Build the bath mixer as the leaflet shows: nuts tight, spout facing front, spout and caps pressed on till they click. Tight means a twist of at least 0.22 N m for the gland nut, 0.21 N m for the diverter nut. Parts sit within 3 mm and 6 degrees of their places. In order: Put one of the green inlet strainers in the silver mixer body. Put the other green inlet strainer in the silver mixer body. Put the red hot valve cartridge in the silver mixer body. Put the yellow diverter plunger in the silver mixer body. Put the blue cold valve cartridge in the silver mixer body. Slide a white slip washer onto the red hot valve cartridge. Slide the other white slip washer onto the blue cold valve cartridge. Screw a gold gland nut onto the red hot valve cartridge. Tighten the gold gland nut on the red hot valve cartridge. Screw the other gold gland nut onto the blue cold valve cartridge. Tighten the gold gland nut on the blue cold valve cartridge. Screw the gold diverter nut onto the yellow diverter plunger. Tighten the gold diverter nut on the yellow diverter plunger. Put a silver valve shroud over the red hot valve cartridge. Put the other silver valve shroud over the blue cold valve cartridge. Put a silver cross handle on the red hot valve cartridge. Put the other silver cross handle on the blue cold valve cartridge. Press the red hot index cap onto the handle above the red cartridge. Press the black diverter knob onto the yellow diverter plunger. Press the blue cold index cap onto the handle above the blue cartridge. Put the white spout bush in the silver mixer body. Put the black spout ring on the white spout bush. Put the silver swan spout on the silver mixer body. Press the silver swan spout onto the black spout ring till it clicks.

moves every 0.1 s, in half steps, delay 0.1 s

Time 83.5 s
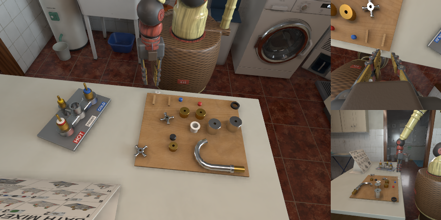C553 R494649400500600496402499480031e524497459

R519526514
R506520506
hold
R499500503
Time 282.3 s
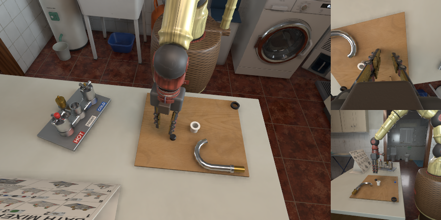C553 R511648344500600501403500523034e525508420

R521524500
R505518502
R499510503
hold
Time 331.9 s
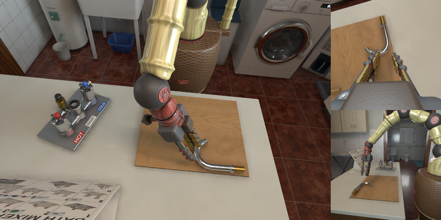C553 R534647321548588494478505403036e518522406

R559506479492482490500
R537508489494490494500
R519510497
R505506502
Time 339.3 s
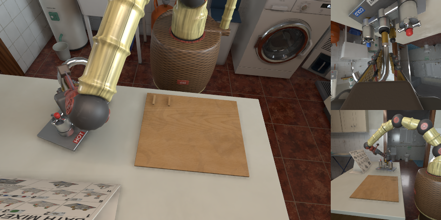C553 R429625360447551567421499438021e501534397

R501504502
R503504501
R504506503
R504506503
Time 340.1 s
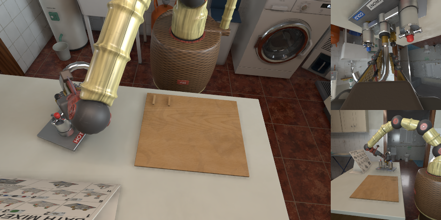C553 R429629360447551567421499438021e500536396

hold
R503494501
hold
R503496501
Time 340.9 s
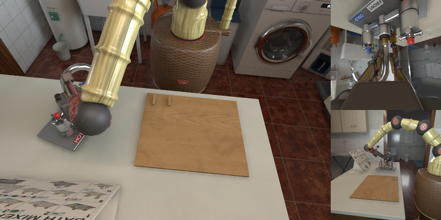C553 R429631360447551567421499438021e500537395

R504506503
R504506503
R502504504
R501504502
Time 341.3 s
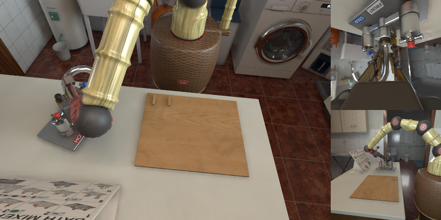C553 R429633360447551567421499438021e500538395

hold
hold
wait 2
R504496503500500500515
hold
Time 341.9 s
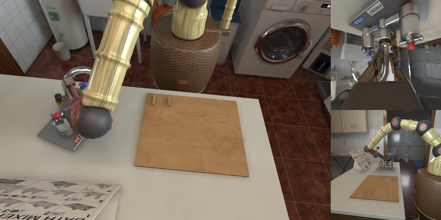C553 R429634360447551567421499438021e499539394

hold
hold
hold
R501496502
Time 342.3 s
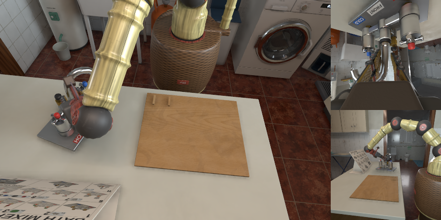C553 R429634360447551567421499438034e499539394

hold
hold
hold
R511490494
R518480483
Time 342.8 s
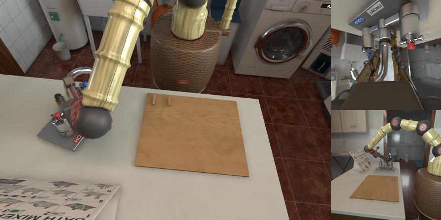C553 R429634360447551567421499438036e499539394

R528466468
R533454464496502500500
R521440477485516501500
R507426496474532503500
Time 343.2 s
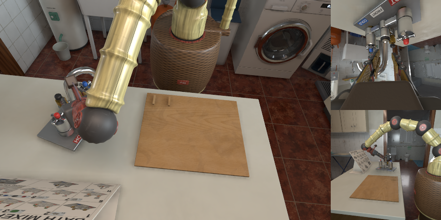C553 R435626353448553567420498440036e503538393

R496408509463546504500
R493400516459554504500
R494406517457554505500
R494422517457554505500
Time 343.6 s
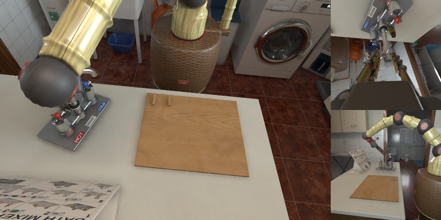C553 R434607355469570564405483473036e499529400

R493444516455558504500
R487464518450564505500
R484480525446566505500
R482490530446568505500
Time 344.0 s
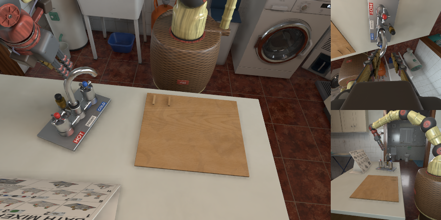C553 R431598358491589544405479524036e494518412

R484500529446568505500
R485510522448564506500
R490528515460550506500
R494550510474532503500
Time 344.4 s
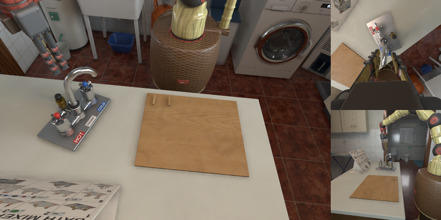C553 R427599363501600508430495571036e494506432

R497570504489514501500
R501578502
R504572503
R505556504
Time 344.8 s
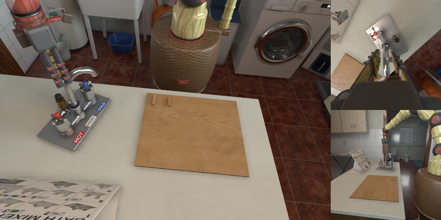C553 R427615363500600501437500578036e493507435

R503534505498500501500
R503520505
R502508504
hold
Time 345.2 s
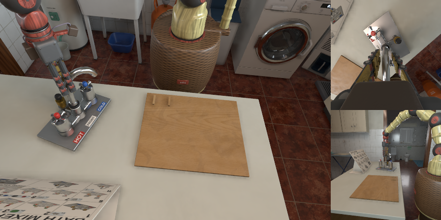C553 R427623364500600500437500578036e492509433

hold
hold
R504502503
R505510502
R505512502
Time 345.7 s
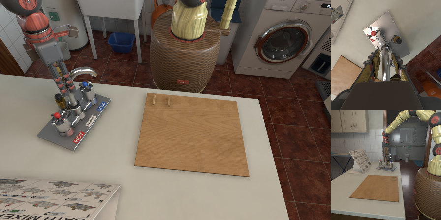C553 R427624364500600500437500578036e491510433

R504508500500502500500
R503502501
hold
R502496504498500501473
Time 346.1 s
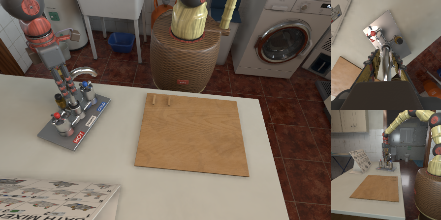C553 R427626363500600500438500578036e491510432

hold
hold
hold
hold
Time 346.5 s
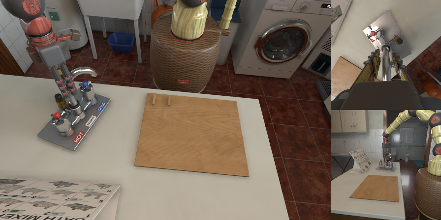C553 R427626363500600500438500578036e491510433

hold
hold
hold
hold
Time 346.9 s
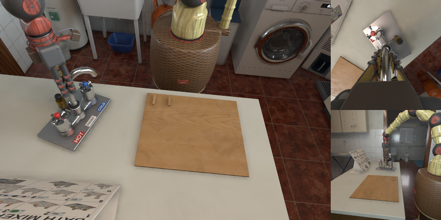C553 R427626363500600500438500578021e491510433

hold
hold
hold
R503496501500528500500
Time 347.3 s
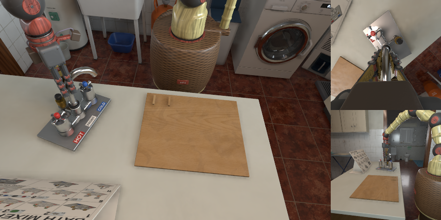C553 R427626363500600500438500578021e491510433

R503496501500558500500
R503496501500568500500
R504496503500570500500
R502496504500570500500
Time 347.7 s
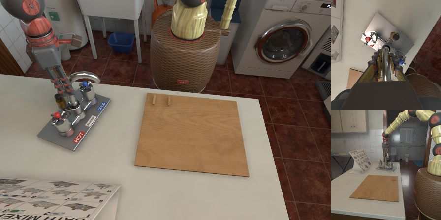C553 R427626363500600500474500596021e491510432

R502496504500568500500
R502496504500568500500
R504496503500564500500
R504496503500540500500
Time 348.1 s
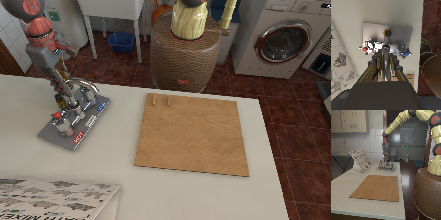C553 R427626363500600500525500597021e491510432

R504496503500514500500
hold
hold
R501500502
R501504502
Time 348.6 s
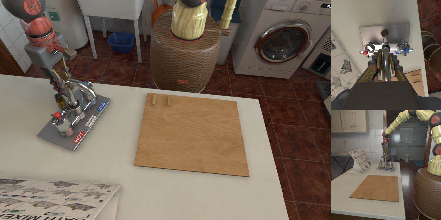C553 R427626363500600500536500593021e491510433

R504508503
R504512503
R504516503
R504520503
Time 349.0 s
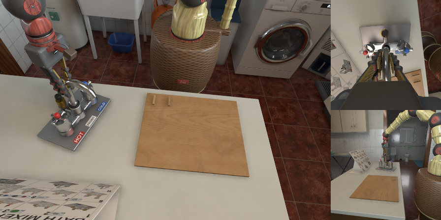C553 R427626363500600500536501593021e491510432

R504524503
R504528503
R504532503
R503498501
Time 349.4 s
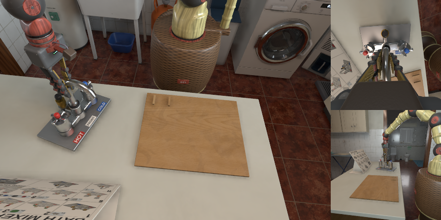C553 R427626363500600500536500593021e490511432

hold
hold
hold
hold
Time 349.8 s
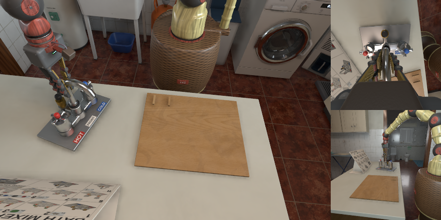C553 R427626363500600500536500593021e491511432

hold
R504496503
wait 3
R502496504
hold
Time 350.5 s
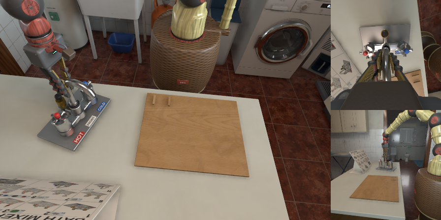C553 R427626363500600500536500593021e491510432

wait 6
R502496504500500500515
hold
hold
hold
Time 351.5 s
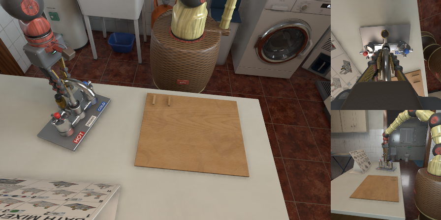C553 R426626364500600500536500593020e491510432

hold
hold
hold
hold
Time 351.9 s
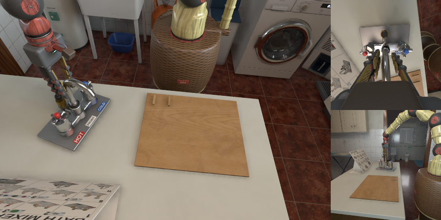C553 R426626364500600500536500593036e491510432

hold
R503496501
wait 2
R505482502
R507464501498500501534
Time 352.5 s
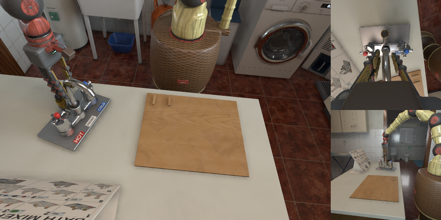C553 R426626364500600500536500593036e491511432

R507432501
R505406502
R501392502
R501398502
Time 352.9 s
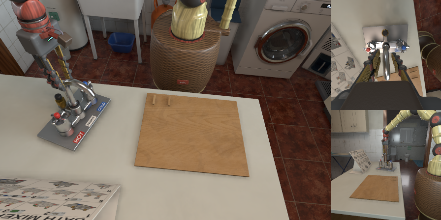C553 R427613363500600499536501593037e494506436

R501412502
R501430502
R501454502
R501470502
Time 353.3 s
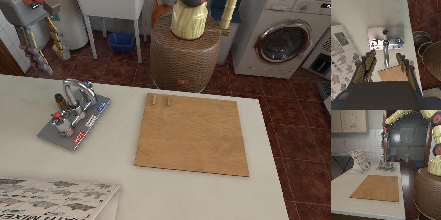C553 R427595363500600499536501593068e497502439

hold
R504492503
R504496503
hold
